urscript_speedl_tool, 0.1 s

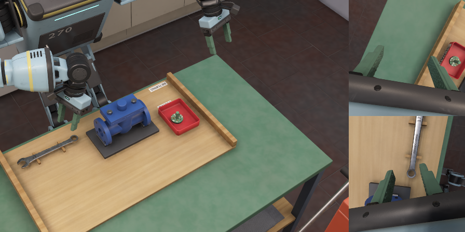R -276 1204 1003, -22 95 -23, -82 -5 58, 45. L 224 1115 1309, 31 92 -25, -65 1 -76, 80. Base. Camera 1341, 4 75 66, 100 -5 0

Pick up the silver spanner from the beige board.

speedl(in_tool([0.034, 0.038, 0.083, -0.13, 0.16, 0.71]), a=5) # right
rq_move(150) # right
speedl(in_tool([0.000, 0.000, 0.000, 0.00, 0.00, 0.00]), a=5) # left
rq_move(70) # left
set_base([0.000, 0.000, 0.00])
